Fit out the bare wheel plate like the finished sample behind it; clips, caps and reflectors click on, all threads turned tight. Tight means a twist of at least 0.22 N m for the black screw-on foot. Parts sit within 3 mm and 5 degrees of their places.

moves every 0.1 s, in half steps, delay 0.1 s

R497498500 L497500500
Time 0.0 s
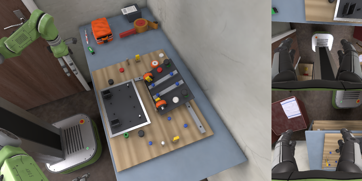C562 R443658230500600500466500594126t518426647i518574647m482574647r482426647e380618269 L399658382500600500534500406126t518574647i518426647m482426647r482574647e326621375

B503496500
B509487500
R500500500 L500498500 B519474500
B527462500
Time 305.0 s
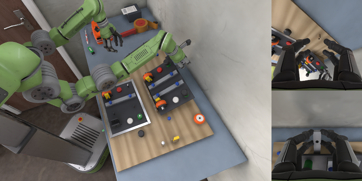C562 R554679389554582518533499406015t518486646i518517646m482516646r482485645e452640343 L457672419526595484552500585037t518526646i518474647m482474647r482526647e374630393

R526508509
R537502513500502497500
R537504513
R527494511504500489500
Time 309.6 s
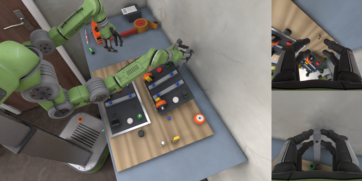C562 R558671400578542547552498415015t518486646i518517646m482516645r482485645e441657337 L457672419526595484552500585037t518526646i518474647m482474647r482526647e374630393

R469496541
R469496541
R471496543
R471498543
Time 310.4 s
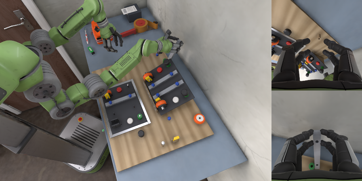C562 R546671418578542547553498415015t518486646i518517646m482516645r482485645e437657343 L457672419526595484552500585037t518526646i518474647m482474647r482526647e374630393

R486498509
hold
hold
hold
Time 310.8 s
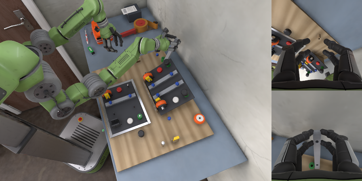C562 R545671420578542547553498415015t518486646i518517646m482516645r482485645e436657343 L457672419526595484552500585037t518526646i518474647m482474647r482526647e374630393

R503484495 L524488506
R508468491 L548482514
R508444491500500503500 L569490520
R498432488499502508500 L569510520
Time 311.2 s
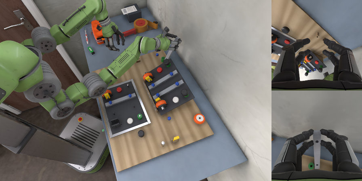C562 R546668420578542547553498415015t518486646i518517646m482516645r482485645e437656343 L462671420526595484552500585037t518526646i518474647m482474647r482526647e378626395

R476424468498506520500 L546510511
R453434440494508531500 L514502504
R437448422491508536500 L497496500
R431466417490506537500
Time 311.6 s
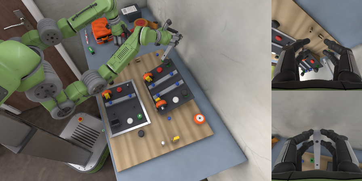C562 R542655413573552544550503413015t518486646i518517646m482516645r482485645e437649342 L472673423525595483552501585037t518526646i518474647m482474647r482526647e387620398

R431488414487506537500
R434504415486504533500
R437518415482504528500
R435528416482502525500
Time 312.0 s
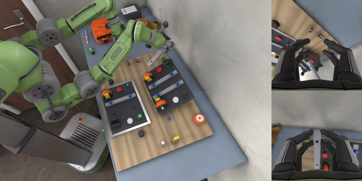C562 R528652396560571537545508411015t518486646i518517646m482516645r482485645e433644337 L471672423526595484552500585037t518526646i518474647m482474647r482526647e386620398

R436540420481502521500
R441546429483500517500
R462534454488500510500
hold
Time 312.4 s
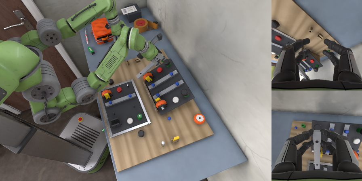C562 R516659381550582527544503410015t518486646i518517646m482516645r482485645e428650331 L472672423526595484552500585037t518526646i518474647m482474647r482526647e386620398

hold
hold
R497498500498500501500
hold
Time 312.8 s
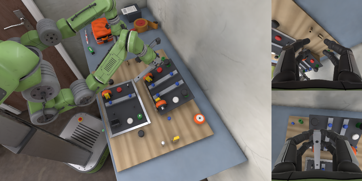C562 R514662378548584525544502410015t518486646i518517646m482516645r482485645e427650331 L472672423526595484552500585037t518526646i518474647m482474647r482526647e387620398

L495496497
hold
hold
hold
